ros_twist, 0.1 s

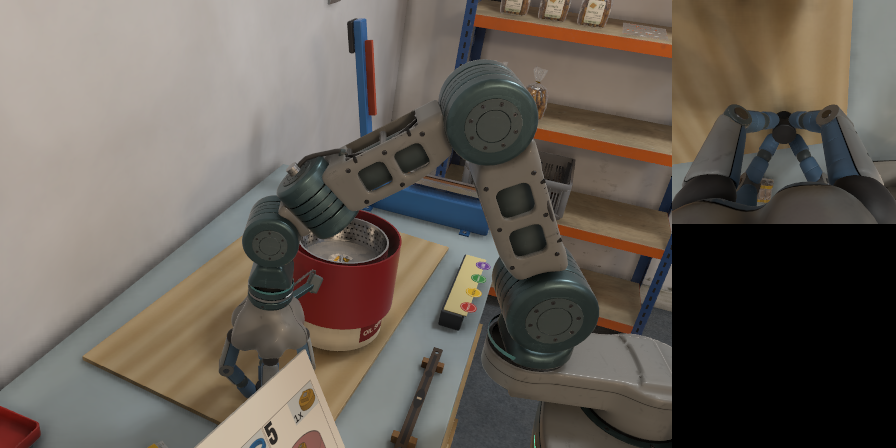R 552 159 47, 0 0 -100, -49 87 0, 26, tips 0 -22 157, 22 0 157, 0 23 157, -22 0 157. Base. Camera 272 756 695, 28 -83 -49, -93 -36 9

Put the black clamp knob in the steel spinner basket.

twist: {linear: {x: 0.003, y: -0.001, z: 0.057}, angular: {x: 0.00, y: 0.00, z: 0.00}}
gripper: {position: 0.011}
thumb: {thumb_x: 0.000, thumb_y: 0.000, thumb_z: 0.000}
index: {index_x: 0.000, index_y: 0.000, index_z: 0.000}
middle: {middle_x: 0.000, middle_y: 0.000, middle_z: 0.000}
ring: {ring_x: 0.000, ring_y: 0.000, ring_z: 0.000}
cmd_vel: {linear: {x: 0.000, y: 0.000}, angular: {z: 0.00}}
